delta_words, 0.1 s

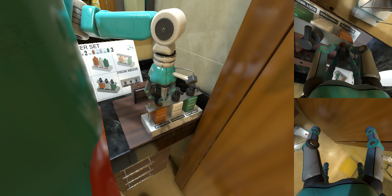R 368 -219 -372, 49 83 27, 47 1 -88, 126, tips 0 -73 123, 72 0 123, 0 72 123, -72 0 123. L 42 246 318, -4 100 6, 14 6 -99, 27, tips 0 20 124, 20 0 123, 0 -20 123, -20 0 123. Base. Head 58 38. Camera 406, 0 62 79, 100 0 0

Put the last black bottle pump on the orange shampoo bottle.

R left 1 tipaway 0 L left 3 down 1 away 2 tipnear 3 tipright 3 close 15t500487494i483500492m501517493r515500493 B500500500
